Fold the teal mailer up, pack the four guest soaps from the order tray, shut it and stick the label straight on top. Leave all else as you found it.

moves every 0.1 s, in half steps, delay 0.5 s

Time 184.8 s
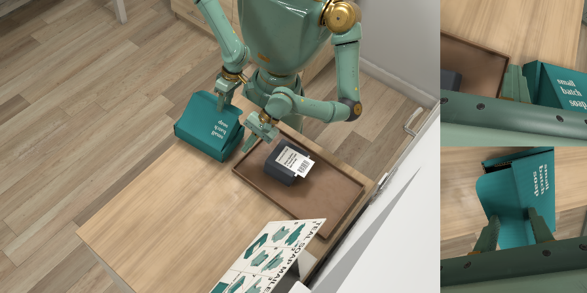C557 R512782472484596477447472420046e487694538 L528795432450580467422474557000e620777469

L461530559515504493500
L489522545
L504514530
L506510521
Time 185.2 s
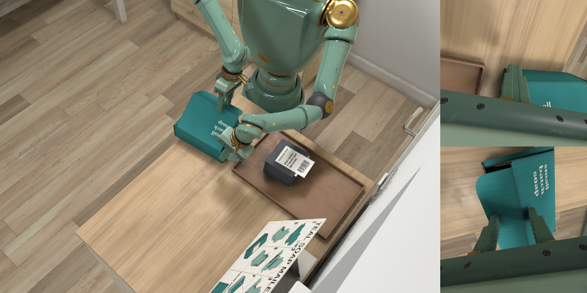C557 R512782472484596477447472420046e487694538 L509800430462592507423464553000e589765463

L505508515
hold
L503508505502500498500
hold
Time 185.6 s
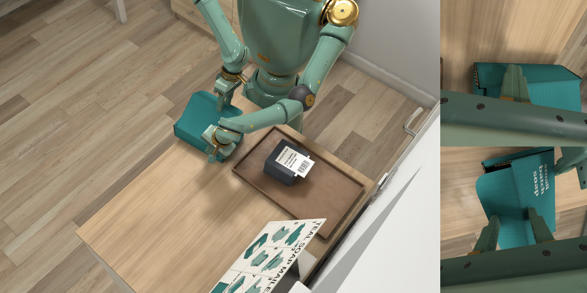C557 R512782472484596477447472420046e487694538 L499806441468593521423462551000e578762467

hold
R497502496 L501508504
R495506495
R492510491 L496506503
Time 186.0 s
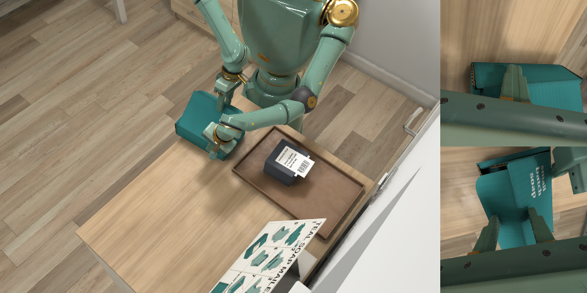C557 R512782472485596477447472420046e487694538 L500806443468592520423462551000e580765468

R488516490 L494504501
R487520488500500500500 L492504500
R489522488504500497500
R492522489505500495500
R494522491507500495500
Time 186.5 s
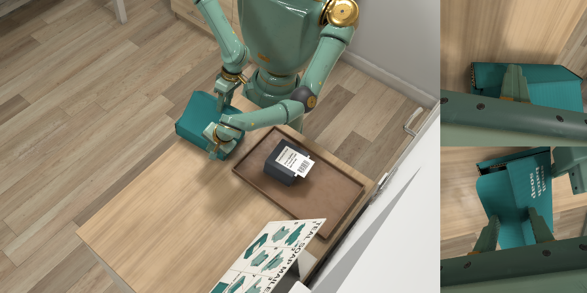C557 R512782472485596477447472420046e487694538 L500806443468593520423462551000e580764468

R497522496
R498522498498500500496
R498524500493500505490
R501524504491500508500
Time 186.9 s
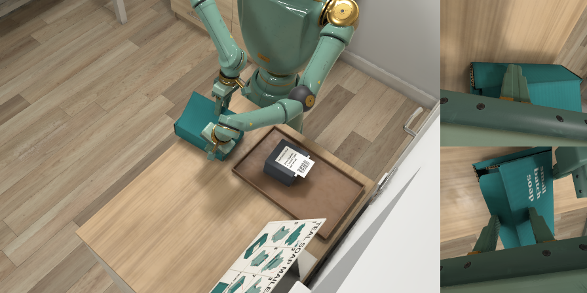C557 R510786470486597478447474419047e486698537 L498806443468593520422462551000e578763468

R503522505489502508509e504502499
R504520507487500509500e502504498
R504516507487500507497e496504501
R506516509489500506500e498508498
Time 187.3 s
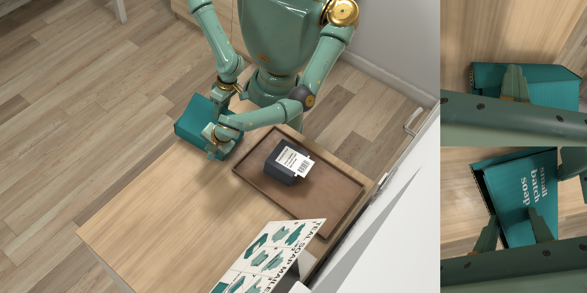C557 R509790469487597480447477419045e486701536 L498806443468593520422462551000e578763468

R506514509493500504500e498508498
R505510507496500503500e496510499
R503506505e496510499
R503504504
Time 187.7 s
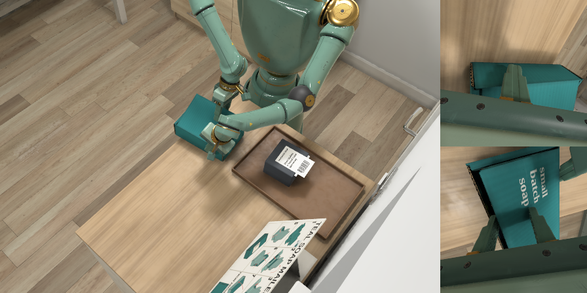C557 R510794470481594473448467421048e487701535 L498806443468593521422462551000e578763468

hold
hold
L502502500
L510494488
